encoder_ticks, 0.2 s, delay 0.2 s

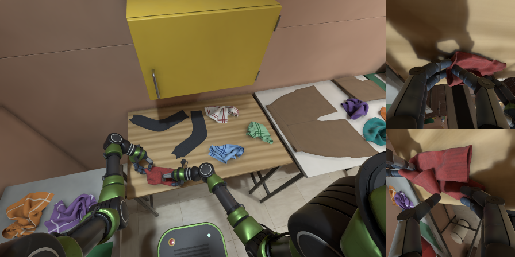R joints -21 -10 90 80 -56 87, 400 70 811, 12 58 -81, -16 -79 -59, 37, tips 0 -28 146, 12 26 147, -12 26 147. L joints 10 17 67 50 -106 96, 480 188 808, -36 -20 -91, 8 -98 18, 0, tips 0 9 143, 12 -7 145, -12 -8 145. Torso joints 682. Base. Head -9 54. Camera 105 -10 1678, 57 -9 -81, -15 -99 0
1813,1930,3074,2958,1406,3037,37,0,-28,146,12,26,147,-12,26,147,2157,2239,2807,2615,837,3139,0,0,9,143,12,-7,145,-12,-8,145,682,0,0,2048,1949,2668

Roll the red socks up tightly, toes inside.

1813,1931,3072,2959,1406,3035,39,0,-28,146,12,28,147,-12,27,147,2157,2221,2831,2616,832,3144,0,0,6,142,12,-5,144,-12,-5,144,682,0,0,2048,1949,2667
